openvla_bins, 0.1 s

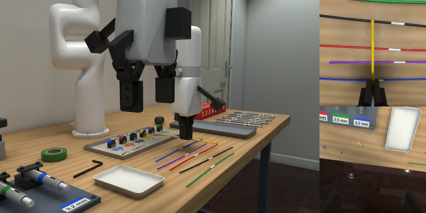R -14 -12 385, 0 99 15, 45 -13 88, 89. L 74 67 753, 0 99 15, -58 12 -81, 3. Camera 1033, 0 -99 -15

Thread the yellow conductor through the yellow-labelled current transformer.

128 128 128 128 128 128 255 121 128 133 128 128 128 18
